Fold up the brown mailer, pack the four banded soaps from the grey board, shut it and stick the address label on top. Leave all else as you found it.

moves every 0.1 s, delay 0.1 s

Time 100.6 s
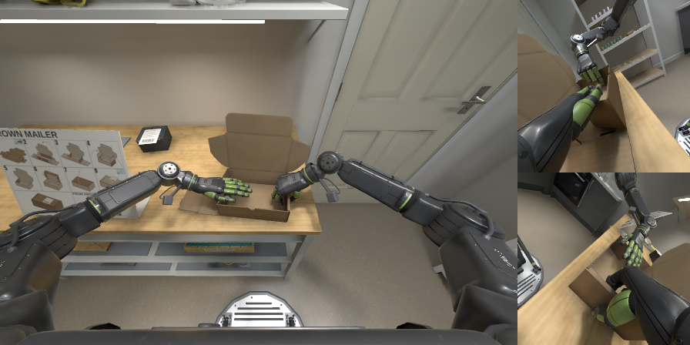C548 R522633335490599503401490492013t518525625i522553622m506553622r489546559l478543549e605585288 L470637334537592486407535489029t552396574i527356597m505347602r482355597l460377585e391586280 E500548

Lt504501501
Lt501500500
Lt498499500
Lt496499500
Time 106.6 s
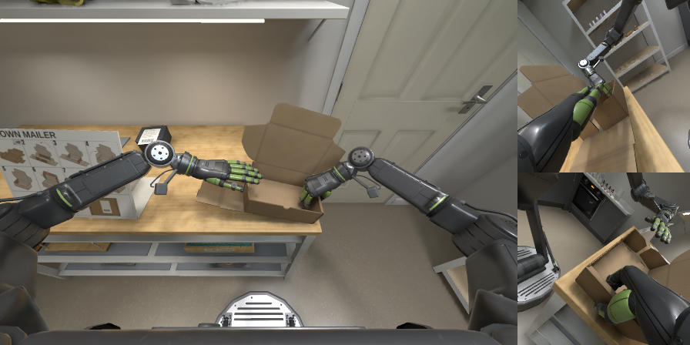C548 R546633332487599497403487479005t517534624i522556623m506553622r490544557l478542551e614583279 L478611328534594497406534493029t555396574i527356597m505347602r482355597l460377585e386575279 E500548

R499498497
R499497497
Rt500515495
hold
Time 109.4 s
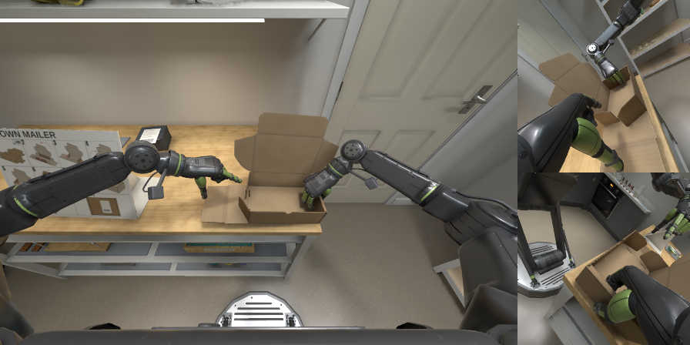C548 R549633332502600496406501465005t518533625i522555623m506552622r490544556l478542551e611579284 L471606329523597507409524466072t515512623i515394624m507456574r490460566l479461560e379567273 E500548

R499499499500499495500 L492493498500490503500e495488495
R499499499500500496500 L495495499500494502500e496491497
R499499499500500497500 Le499497500
L500499499
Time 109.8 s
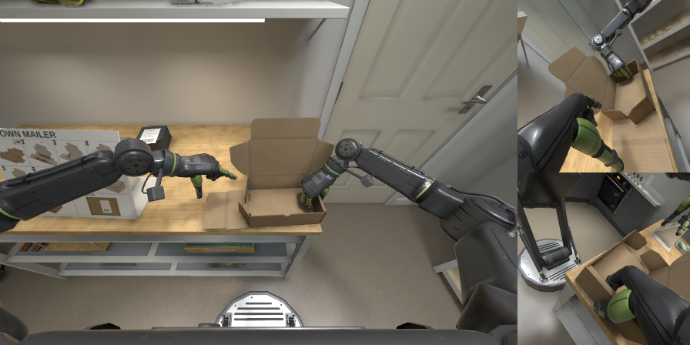C548 R549633333510599496407508464005t518534625i523555623m506552622r490544557l478542551e609578286 L468604329519598510413521456072t515512623i515394624m507456574r490460566l479461560e377562271 E500548

hold
hold
hold
hold
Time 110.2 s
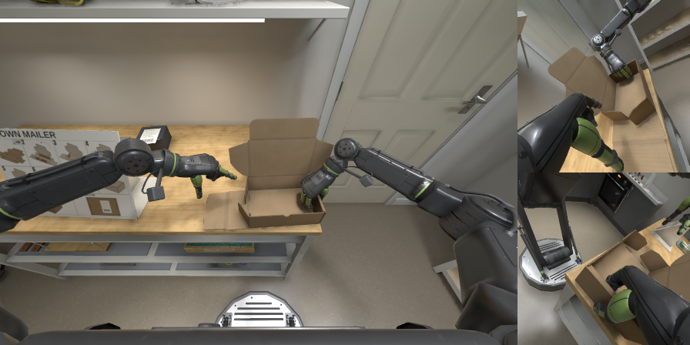C548 R548633332511599496407509464005t518534625i523555623m506552622r490544557l478542551e609578287 L468604329519598510413521456072t515512623i515394624m507456574r490460566l479461560e377562271 E500548

hold
R501499499 L501499499
hold
hold
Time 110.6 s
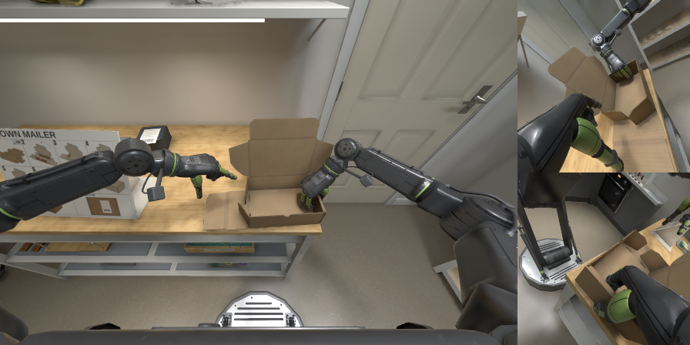C548 R549633333511599496407509464005t518534625i523555623m506552622r490544556l478542551e609578286 L468604329519598510413521456072t515512623i515394624m507456574r490460566l479461560e377562271 E500548

Ri498490496m500500501
hold
hold
Li501500500m499500504
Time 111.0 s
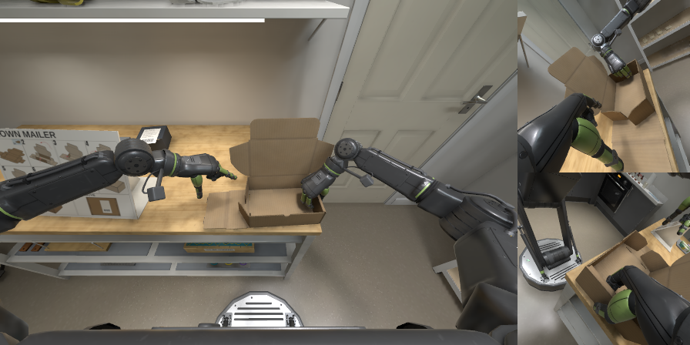C548 R549633333511599496407509464005t518534625i522555623m506552623r490544557l478542551e609578286 L468604329519598510413521456072t515512623i515394624m507456574r490460566l479461560e377562271 E500548

Li504500500m499495522
Li507499500m498472543
Li507498500m498449543
Lm499448526
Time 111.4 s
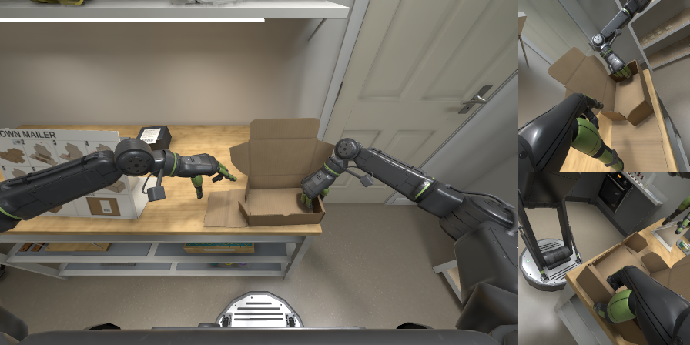C548 R549633332511599496407509464005t518534625i522555623m506552623r490544557l478542551e609578286 L468604329519598510413521456078t515512623i520397625m503442610r490460566l479461560e377562271 E500548

Lm503464507
Lm502483500
hold
Rt499514496i500492497m500500499 L501500498500499500500t500495501i500506501m501507500
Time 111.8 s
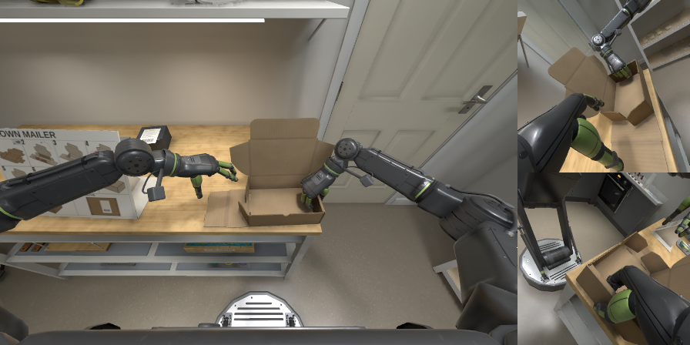C548 R549633332511599496407509464005t518534625i522555623m506552623r490544557l478542551e609578286 L468604329519598510413521456096t515512623i524394624m506395625r490460566l479461560e377562271 E500548

Rt499505499i500497499m500500499 L502500497498496500500t500484501i500512501m501513500
R500498499t500499500i500501500m500501500 L504501496496492500500t500484501i500513500m500512500
R500496499t500497500i500503500m500504501 L505502496496491500500t500488500i500511500m500512500
R501495499t500496499i500505500m500506501 L505502495496491500500t500488500i500511500m500512500
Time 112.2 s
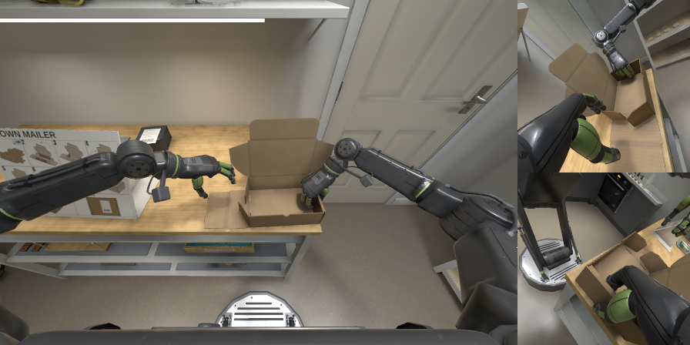C548 R549633332511599496407509464008t518531625i522556624m506552622r490543556l478542551e609578286 L469605328518598508417519448074t515497624i523408625m506407625r490460566l479461560e377562271 E500548

R501493499t498485499i500519501m500520502r500499502l501498503 L505502495495491500500t500486500i500512500m500512500
R500490499501501500500t498479499i501522502m500522502r500496505l501497504 L505502495495491500500t500487500i500511500m500512500
R501484499501505503500t498486500m500519502r500499505l500499504 L505502496496490500500t500490500i500512500m500512500
R501479498501510506500t499495500r500499503l500499503 L504502496496490500500t500491500i500512500m500512500
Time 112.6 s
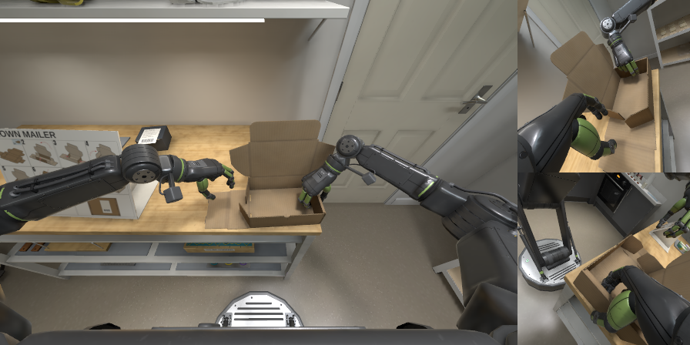C548 R549630333510599497407509465045t516514624i523576625m506574625r490541560l478540554e610577286 L471606326517598503424515436045t515482624i523422625m506423625r490460566l479461560e378563273 E500548

R502477497502512507500i501502500r500500502 L505501495495491500500t500491500i500512500m500512500
R502478497502513507500m500502500r500500502l500500502 L505501495495491500500t500490500i500513500m500512500
R502478498502513507500r500500502l501500502 L505502496496491500500t500490500i500506500m500505500
R500478498503513506500r500500502 L504503496496491500500t500496500i500506500m500505500
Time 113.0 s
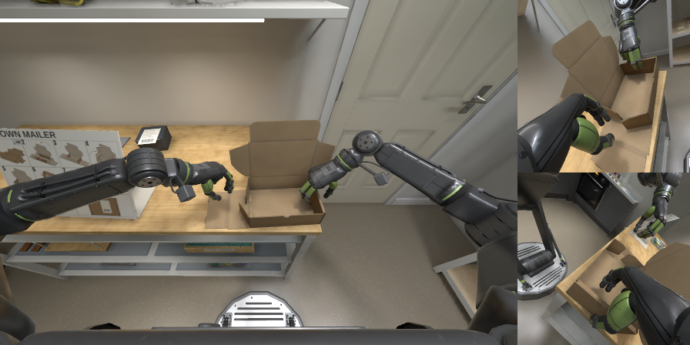C548 R549620332499600498401499483052t515513624i524580625m506580625r490541563l478540557e615575281 L473607325517599499434510425018t515471625i524438626m506438625r490460566l479461560e379564275 E500548

R492484498505513503500r500500502l500500502 L504502496495491500500t500496500m500503500
R483491499507513499500r500500502l500500502 L504502495495491500500t500496499i500504499m500503499
R477497499509514497500 L504502495496490500500t501487496i499507497m500506497r500500497l500500498
R476502500509514496500 L504502496496490500500t500499500i500501500m500501500r500501500l501500500
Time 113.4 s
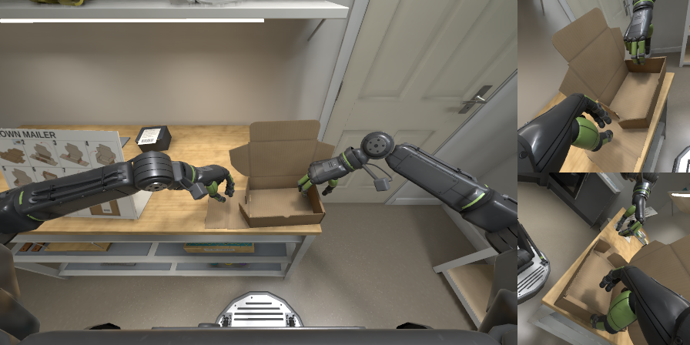C548 R544615333497600507400497502052t515513624i524580625m506580625r490541565l478539559e620573276 L475608323517598494445505416008t515465624i523443625m506442625r490460566l479461559e381566277 E500548

R476511499508513497500 L504502496496491500500i500498501r500500501l500500501
R476520500507512498500 L504502496495491500500t499505502l500500501
R480528499505510499500 L505502495495491500500
R485532499504507500500 L505502495496491500500
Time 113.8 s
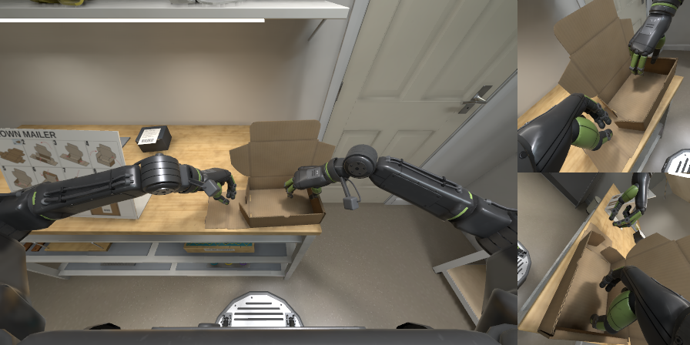C548 R534621333504598518402500521052t515513624i524580625m506580625r490541566l478539559e618576277 L477610322519598490458499409007t515464624i523442625m506443625r490460566l479461560e384568280 E500548

R491533499503504500500 L504502496496491501500
R496531499e495511499 L504502496495491501500
R499519499 L504502496495491500500
L504502496496491500500
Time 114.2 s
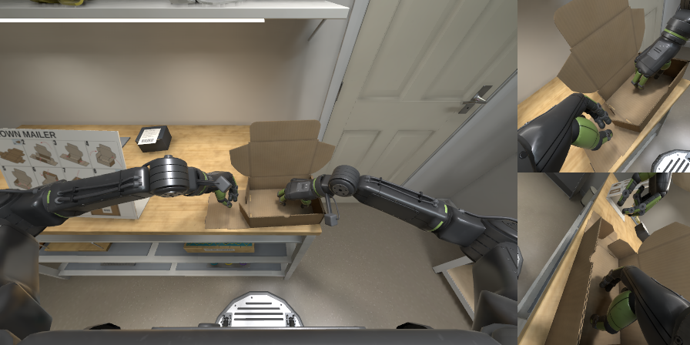C548 R531635333504598521403499526052t515513625i524579625m506580625r490541566l478539559e615582277 L479611320520597486471493405007t515464625i523442625m506443625r490460566l479461560e387570284 E500548

R501502499i500502500 L504502495496491500500
L504502496496491500500
L503501497497494500500
hold
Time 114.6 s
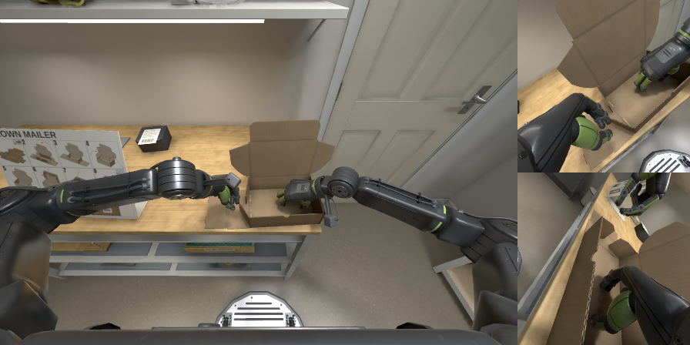C548 R531635333504598521403498526052t515513625i523579625m506580625r490541566l478539559e615582277 L481612319522596484484487402007t515464625i523442625m506443625r490460566l479461560e391572287 E500548

Ri500503501
hold
R500502499i501503501
R500505499
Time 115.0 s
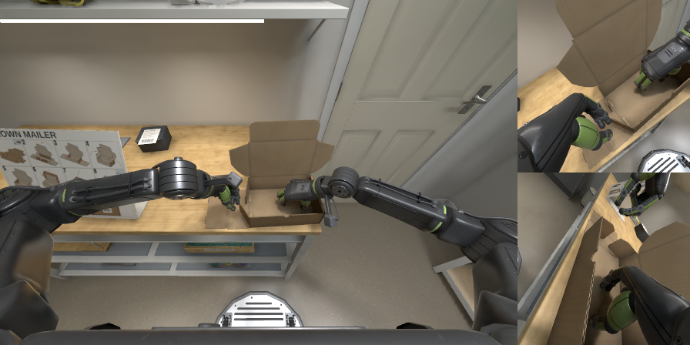C548 R531635333504598521403498526052t515513625i523579625m506580625r490541566l478539559e615582277 L481612319522596483484486402007t515464625i523442625m506443625r490460566l479461560e391572288 E500548

R501508499i501504501
R501511499
R502513499i501506501
R502515499
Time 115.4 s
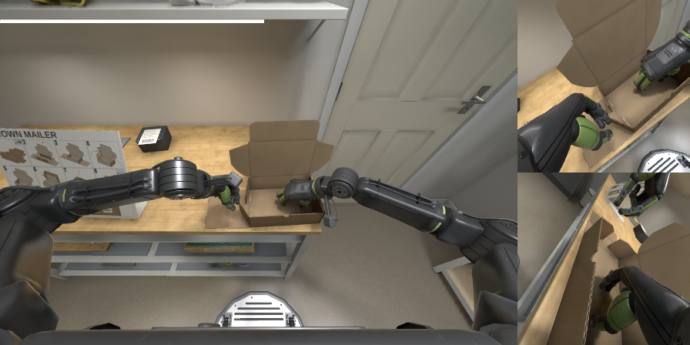C548 R530635334502598522403497526052t515512624i523577625m506580625r490541566l478539559e615583277 L481612319522596483484487402007t515464625i523442625m506443625r490460566l479461560e391572288 E500548

R503516499t500501500i502508501
R503517499t500502500i502509501
Ri502510501
hold
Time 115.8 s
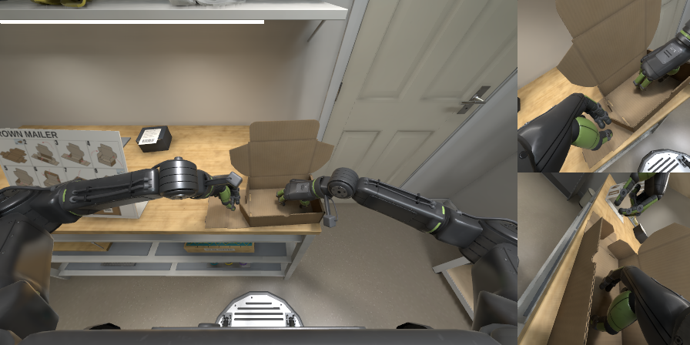C548 R530635334502597522403496526052t515512624i523577625m506580625r490541566l478539559e615583278 L481612319522596483484487402007t515464625i523442625m506443625r490460566l479461560e391572289 E500548

Rt500503500i502511500
Ri503512500 L500502502
R503518499 L500511502
R502518499i503512501 L500521502
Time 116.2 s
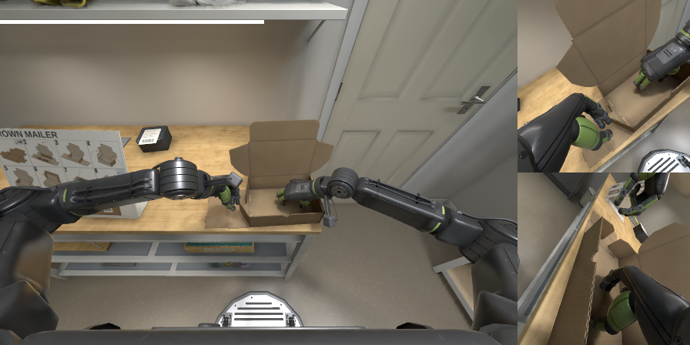C548 R530635334503597522403497526051t515513624i523578625m506580625r490541566l478539559e615583278 L481613319522596484484487402007t515464625i523442625m506443625r490460566l479461560e391572289 E500548

L500526501e499510495
Ri503512501 L501524503e500508497
Ri503513501 L508515510
Rt500503501 L517505516
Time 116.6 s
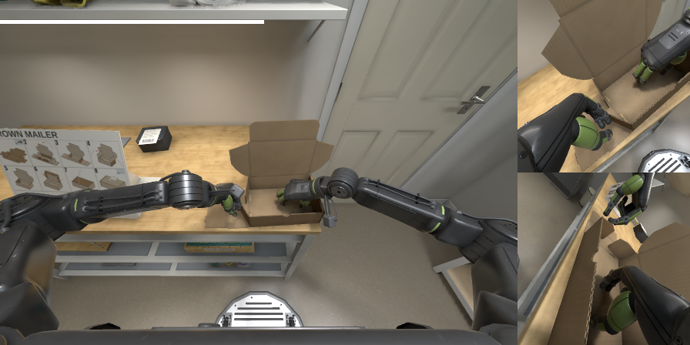C548 R530635335503597522403497526051t515513624i523578624m506580625r490541566l478539559e615583278 L481623320522596483484487402007t515464625i523442625m506442625r490460566l479461560e391576287 E500548

Ri504514502 L523500517
L525500514
Ri504515501 L526500509
R502519499498500497500 L526500503
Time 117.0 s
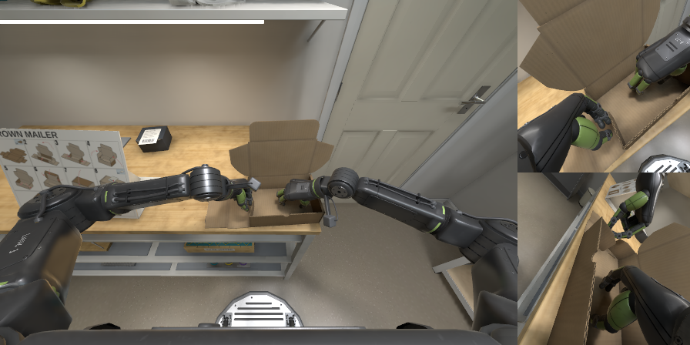C548 R530635335502597522403496526051t515513625i524578626m506580625r490541566l478539559e615583278 L491623325522596483484486402007t515464625i523442625m506442625r490460566l479461560e400579294 E500548

Ri504516500 L526500497i501500500
Ri503516500 L525500491
Rt500502499i503517499 L521500486e520504509
L515500485e514502506
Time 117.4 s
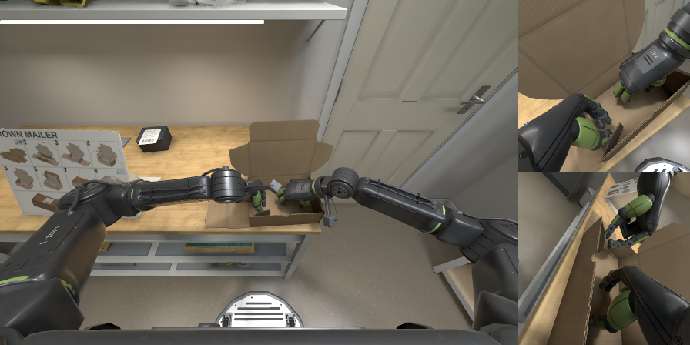C548 R530635335502597522404496526051t515514625i524578626m506580625r490541566l478539559e615583278 L502623323522596484484487402007t514464624i524442625m506442625r490460566l479461560e410582299 E500548

Ri503517499 L502500496t501501500
Rt500501500i503517500 L490500508
L483501515t502503500
L481499516
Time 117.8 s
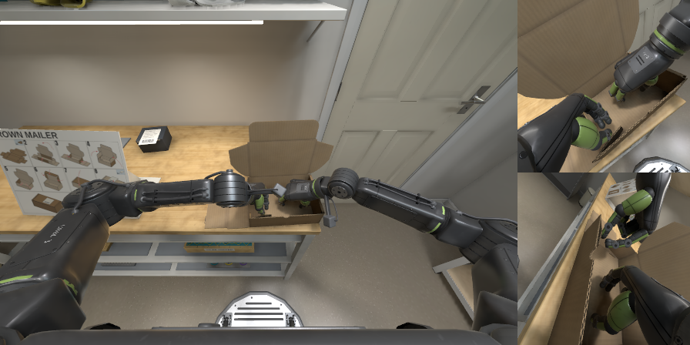C548 R530635335503597522404497526051t515514624i524580625m506580625r490541566l478539559e614583278 L502623322521596484484487402006t515463624i524442625m506442625r490460566l479461560e412582300 E500548

Rt500500501 L478494513t501502500
L476488509t500502501
Ri504518501 L481477504501503499500t500500501
L488470502502506499500t499499500
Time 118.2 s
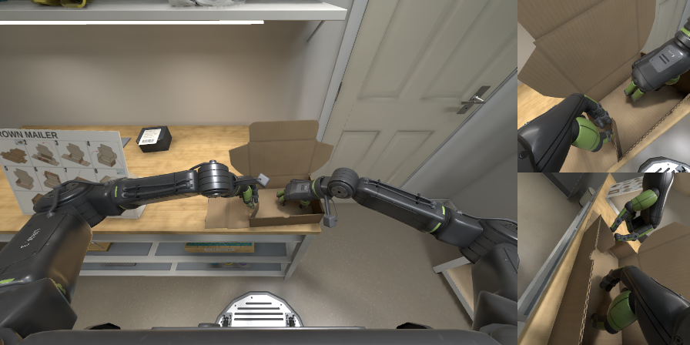C548 R530635335503597522404497526051t515514624i524579625m506580625r490541566l478539559e615583278 L493620326522596484484487402009t516466624i524442625m506442625r490460566l479461560e404579297 E500548

Ri504519500 L492477501505510499500
L492490501506514498500
L491497501507517497500e479493486
Rt499499500i503520499 L490498501508518497500
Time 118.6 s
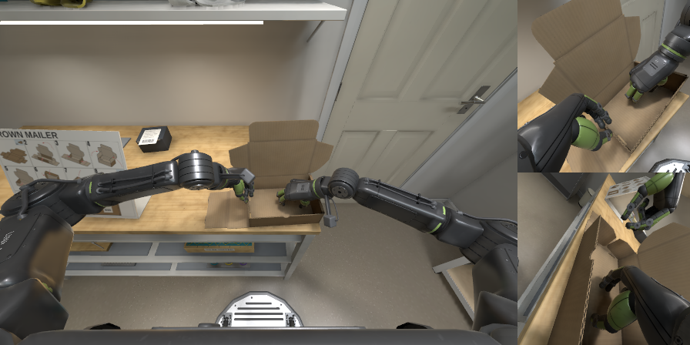C548 R530635335502597522404496526050t515514625i524579626m506580625r490541566l478539559e615583278 L490611326522597487467495406007t515464624i524442625m506442625r490460566l479461560e397574294 E500548

L490498501508518497500
L491499501507518497500
L491499501507517497500
Rt500498500i504521498 L490499501508517497500
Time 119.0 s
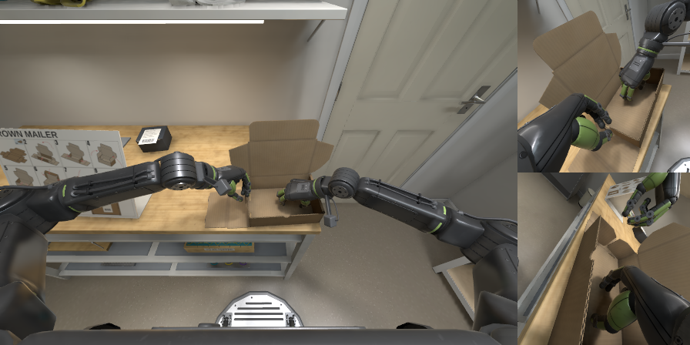C548 R530635335502597522404496526051t515514624i523579626m506580625r490541566l478539559e615583278 L487610326523597493443507418007t515464624i524442625m506442625r490460566l479461560e389571288 E500548

L490499501508517498500
Ri504521498 L491499501508517498500
R501518499 L491499502508518497500
Rt500503500i501503500m500498499 L491499501508518497500
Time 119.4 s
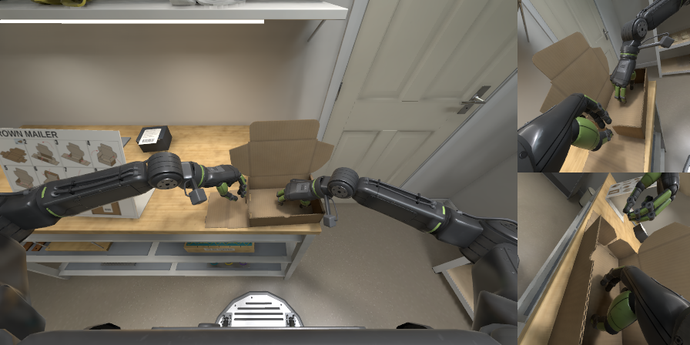C548 R530635335503597522404497526055t515513624i524586625m506580625r490541566l478539559e615583278 L483609325525597498425518437007t515464624i524442625m506442625r490460566l479461560e384569282 E500548

Rt501508500i500496501m500496500r500500498l501500498 L491498501508518498500
Rt501512499i499493500m500495499r500500497 L492499501508518498500
Rl501500497 L492499501508518497500
Rt502512499r500500497 L492499501507516498500
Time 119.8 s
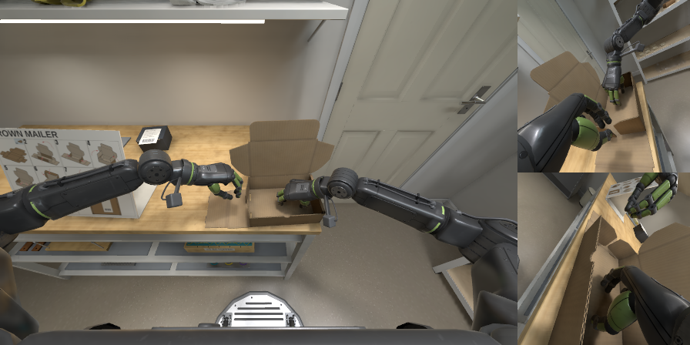C548 R530635334503597522403497526052t513513624i523584624m506576625r490541564l479539558e615583278 L480609325529596502412528462007t515464624i524442625m506442625r490460566l479461560e381567278 E500548

Rt502508500i501495501m500501500r500500497l500500498 L495499502504510499500
R504518500t503505500i501496501m500502501l500500498
Rt502503500m500503501r500501497l500501498 L501500501500501500500
Rt502501500i501498501r500501499 L501500501
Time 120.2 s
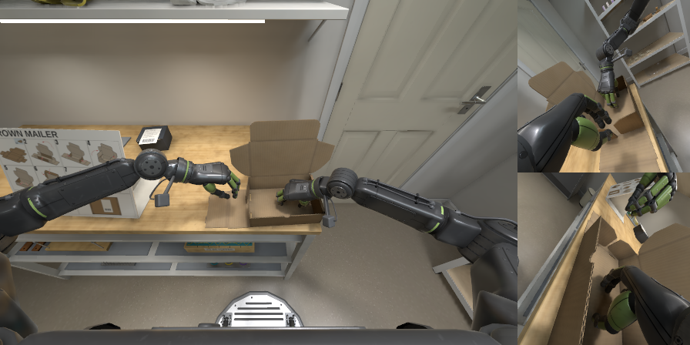C548 R530635334502597522403496526048t513516624i523582624m506577625r490541561l479539555e615583278 L478608325531595503409531474007t515464624i524442625m506442625r490460566l479461560e381568276 E500548

Rt502500501l500500501
Rr500500502 Lt500505502i500493502m500502498
Lt499519503i499477503m499512485
Rl500500501 Lt500535501i495463501m499517466
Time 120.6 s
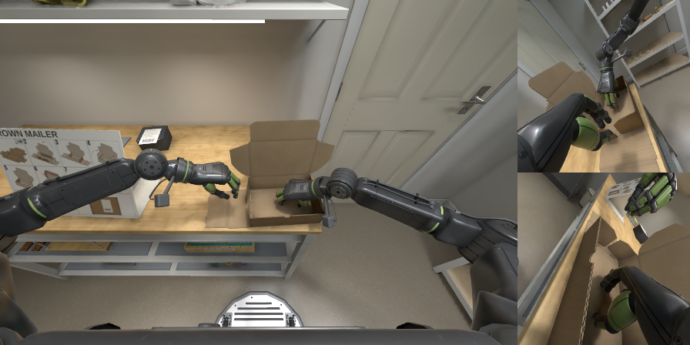C548 R530635334502597522403496526048t513517624i523582625m506578625r490541561l479540555e615583278 L478608325531595504408531474012t515467625i524438627m506444623r490460566l479461560e381568276 E500548

Lt501540497i495462497m499510458
Lt501530496i495475495m501501468
Li494489497
Li496496498m501499494
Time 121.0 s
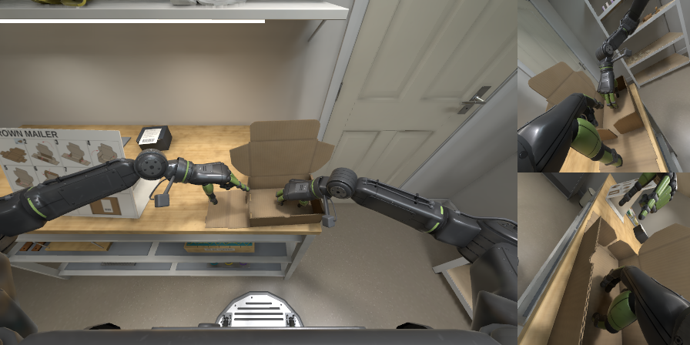C548 R530635334503597522403497526048t513517624i523582625m506578625r490541561l478540556e615583278 L478608325531595504408531474068t515510624i519397625m506457578r490460566l479461560e381568276 E500548

hold
Lm500500499
Rt502499500m500501500r500500501l501500501
Ri501500501
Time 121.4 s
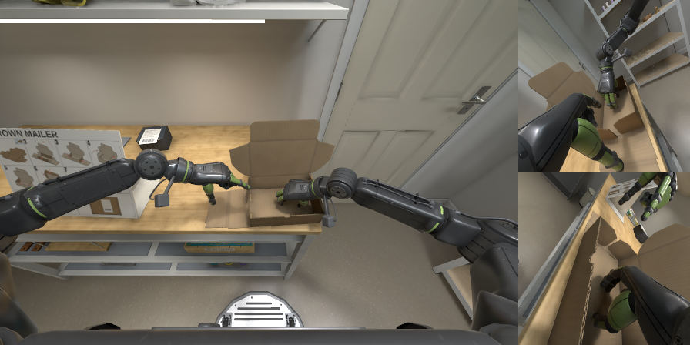C548 R530635334503597522403497526048t513517624i523582625m506578625r490541562l478540556e615583278 L478608325531595504408531474072t515512623i515395624m506457574r490460566l479461560e381568276 E500548

Rt502498500r500499502 L495503503500503502500t500490502i500516501
R507519499l500500501 L483510506501509507500t500488501i500518497
L474515508501514510500t500487501i500516494
Rm500501500 L473517507501515510500t500490496i501514483
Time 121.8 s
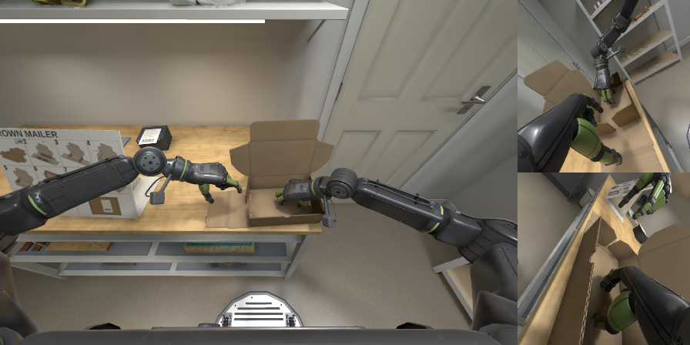C548 R529635335502597523403496526049t513516623i523582625m506579625r490540564l479540557e615583278 L473611326525597502405525483053t515502625i515412623m506457574r490460566l479461560e381568276 E500548

Rr500500501l500500501 L475519506501514510500t500490491
L478523504501512509500t500488483i500503492e502500503
L482528502501509507500t500492487i500500498e502502502
L486532501501506505500t500496492
